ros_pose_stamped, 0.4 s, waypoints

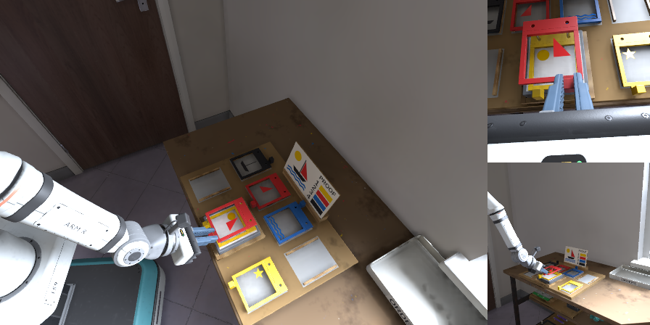R 580 52 866, 67 30 -68, 40 -92 0, 13. Base. Camera 657 -212 1548, 3 59 -81, 100 -5 0
pose: {position: {x: 0.5804, y: 0.0524, z: 0.8663}, orientation: {x: -0.896, y: -0.187, z: -0.394, w: 0.084}}
gripper: {position: 0.0128}
base: {forward: 0.0000, left: 0.0000, turn_left: 0.000}

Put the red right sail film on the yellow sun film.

pose: {position: {x: 0.5791, y: 0.0530, z: 0.8627}, orientation: {x: -0.896, y: -0.187, z: -0.394, w: 0.084}}
gripper: {position: 0.0000}
base: {forward: -0.0001, left: 0.0000, turn_left: 0.000}
